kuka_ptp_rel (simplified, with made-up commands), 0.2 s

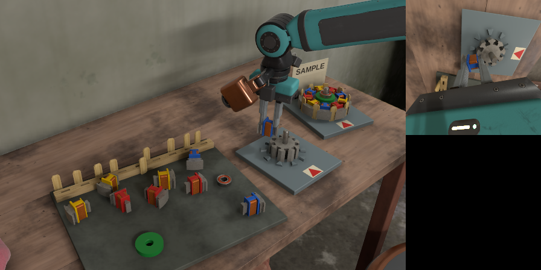R joints 48 -1 111 0 69 -92, 441 -425 100, 0 0 -100, -70 72 0, 24. Camera 855 439 710, -22 -79 -57, -96 26 0

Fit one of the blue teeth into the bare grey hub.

PTP_REL {A1 -0.21, A2 0.59, A3 -0.44, A4 0.01, A5 0.82, A6 0.19}
GRIP(0.0)
